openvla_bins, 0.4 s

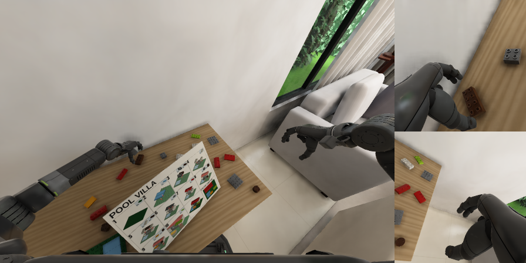R 372 63 506, 0 68 74, -26 -71 65, 69, tips 15 5 125, 24 89 126, 6 89 125, -10 40 66, -22 39 59. L -355 137 774, 0 68 73, -11 73 -68, 80, tips 15 1 124, 24 -94 125, 6 -95 126, -10 -40 66, -22 -39 60. Base. Head 0 47. Camera 726, 0 -68 -73

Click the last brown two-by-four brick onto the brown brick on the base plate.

128 128 128 128 128 128 182 128 128 128 128 128 128 128 128 128 128 128 128 128 128 128 128 131 133 127 127 127 214 128 128 128 128 128 128 128 128 128 128 128 128 128 128 128 128 128 128 128 128
